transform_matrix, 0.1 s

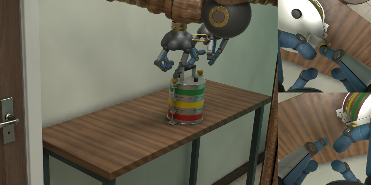R 471 -379 220, 0 0 -100, 91 42 0, 15, tips 0 0 179, 34 0 132, 0 34 132, -35 0 132. L 477 -130 209, 0 0 -100, -95 30 0, 11, tips 0 -4 176, 34 0 132, 0 -34 132, -34 0 132. Camera -505 1327 711, 59 -74 -32, -77 -63 4
right matrix: -0.425 0.905 0.001 0.471 0.905 0.425 0.001 -0.379 0.001 0.002 -1.000 0.220; gripper: 0.015; thumb: 0.000 0.000 0.179; index: 0.034 0.000 0.132; middle: 0.000 0.034 0.132; ring: -0.035 0.000 0.132
left matrix: -0.299 -0.954 0.003 0.477 -0.954 0.299 -0.004 -0.130 0.003 -0.004 -1.000 0.209; gripper: 0.011; thumb: 0.000 -0.004 0.176; index: 0.034 0.000 0.132; middle: 0.000 -0.034 0.132; ring: -0.034 0.000 0.132

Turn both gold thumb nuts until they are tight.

right matrix: -0.671 0.742 0.006 0.472 0.742 0.671 -0.003 -0.380 -0.007 0.002 -1.000 0.220; index: 0.035 0.000 0.132; middle: 0.000 0.034 0.133; ring: -0.035 0.000 0.133
left matrix: -0.648 -0.761 0.000 0.479 -0.761 0.648 -0.004 -0.128 0.003 -0.003 -1.000 0.200; gripper: 0.018; thumb: 0.000 0.003 0.180; index: 0.035 0.000 0.133; ring: -0.035 0.000 0.132
